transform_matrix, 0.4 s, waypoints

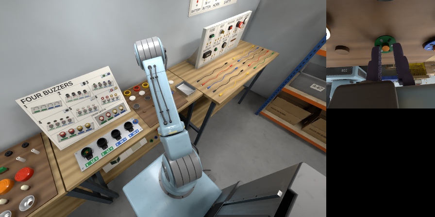R 499 -260 835, -36 -2 -93, 16 -99 -4, 18. Base. Camera -1 135 1467, 49 -41 -77, -65 -76 0
matrix: 0.919 0.163 -0.360 0.499 0.166 -0.986 -0.022 -0.260 -0.359 -0.039 -0.933 0.835; gripper: 0.018
base: 0.000 0.000 0.000

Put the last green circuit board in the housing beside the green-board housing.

matrix: 0.919 0.163 -0.359 0.498 0.166 -0.986 -0.023 -0.262 -0.358 -0.039 -0.933 0.830
